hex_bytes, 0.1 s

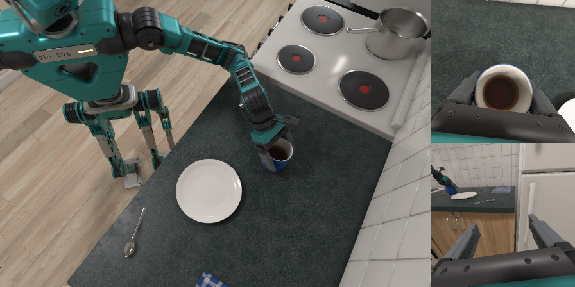R -647 672 146, 90 12 -41, -39 -13 -91, 94. L 205 712 303, 46 77 -45, -70 0 -71, 84. Camera 775, 1 90 44, 100 -1 0

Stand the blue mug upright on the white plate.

80080080080080080000081B80B7D4800800800366
